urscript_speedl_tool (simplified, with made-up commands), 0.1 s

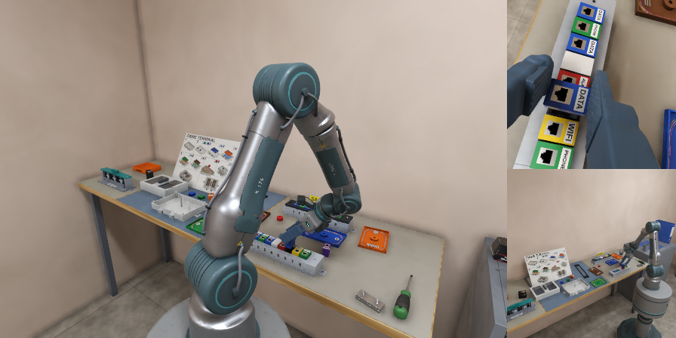R 123 504 821, -56 72 42, 59 -1 81, 36. Base. Camera 597, 0 32 95, 100 0 0

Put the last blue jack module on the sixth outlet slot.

speedl(in_tool([-0.026, 0.005, 0.012, 0.00, 0.00, 0.07]), a=5)
rq_move(180)
set_base([0.000, 0.000, 0.00])
